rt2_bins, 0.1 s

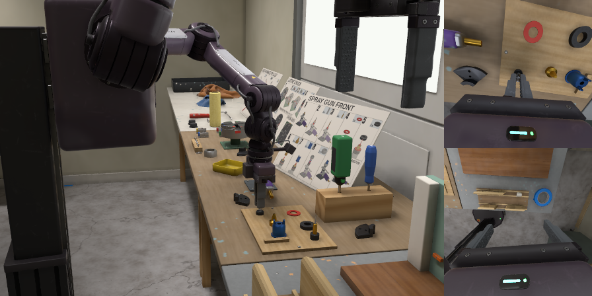R 304 -530 442, 0 0 -100, 0 -100 0, 110. L 439 137 43, 0 0 -100, -5 -100 0, 8. Base. Camera 7 -950 505, 28 93 -26, 96 -29 -1

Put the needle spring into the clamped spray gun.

0 128 128 128 128 128 128 0 130 132 138 128 128 128 241 128 128 128
